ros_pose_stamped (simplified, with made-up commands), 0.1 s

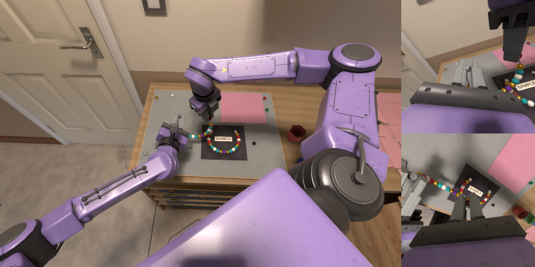R 440 -279 967, 1 -15 -99, 15 -98 15, 14. L 492 -190 967, 74 -65 -15, -65 -64 -41, 13. Base. Head -32 58. Camera 108 -37 1505, 44 -28 -85, -54 -84 0
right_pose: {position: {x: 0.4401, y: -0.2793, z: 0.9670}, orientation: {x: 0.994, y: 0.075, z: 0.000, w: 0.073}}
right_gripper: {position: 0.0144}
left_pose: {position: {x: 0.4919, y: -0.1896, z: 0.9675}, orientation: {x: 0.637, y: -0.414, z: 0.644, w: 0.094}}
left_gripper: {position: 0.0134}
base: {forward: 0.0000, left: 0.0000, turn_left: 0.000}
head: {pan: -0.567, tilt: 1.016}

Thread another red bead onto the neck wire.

right_pose: {position: {x: 0.4402, y: -0.2797, z: 0.9667}, orientation: {x: 0.994, y: 0.075, z: -0.001, w: 0.074}}
right_gripper: {position: 0.0000}
left_pose: {position: {x: 0.4917, y: -0.1897, z: 0.9678}, orientation: {x: 0.637, y: -0.413, z: 0.644, w: 0.095}}
left_gripper: {position: 0.0002}
